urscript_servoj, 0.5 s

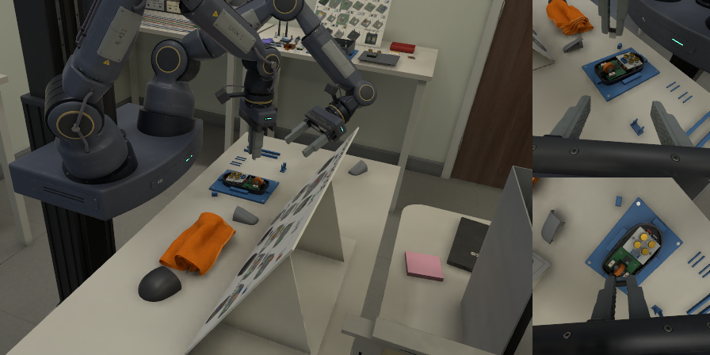R joints -38 40 2 103 -22 52 9, 372 38 912, 0 -1 -100, -72 69 0, 13. L joints 7 53 -10 76 24 94 34, 444 167 890, -53 -67 -52, -79 62 0, 73. Torso joints 489. Base. Camera 725 -910 1413, -28 83 -49, 93 36 7
servoj([-0.6630, 0.6981, 0.0422, 1.8060, -0.3790, 0.9084, 0.1646]) # right
rq_move(225) # right
servoj([0.1276, 0.9306, -0.1773, 1.3206, 0.4274, 1.6368, 0.5965]) # left
rq_move(86) # left
set_torso([0.489])
set_base([0.000, 0.000, 0.0000])

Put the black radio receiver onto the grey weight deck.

servoj([-0.8407, 0.7566, -0.1500, 1.8848, -0.2419, 0.7584, 0.8361]) # right
rq_move(255) # right
servoj([-0.0441, 1.0361, -0.1923, 1.0295, -0.0507, 1.6848, 0.2425]) # left
set_base([0.000, 0.000, 0.0003])
